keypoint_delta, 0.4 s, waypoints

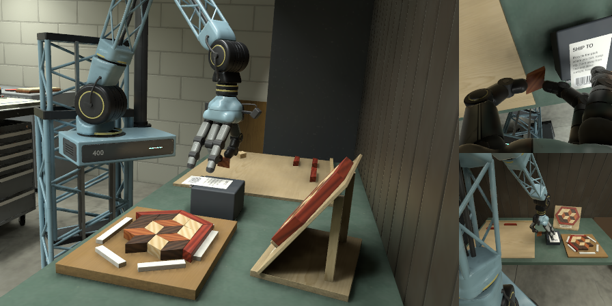R -3 250 1068, 0 100 1, -51 1 -86, 26, tips 0 -27 158, 30 110 169, 0 23 160, -30 108 169. Base. Camera 361, 1 21 98, 100 -6 0

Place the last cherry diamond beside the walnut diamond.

R457500360482501490515500508t500502499i500500500m500497499r500500500 B500500500
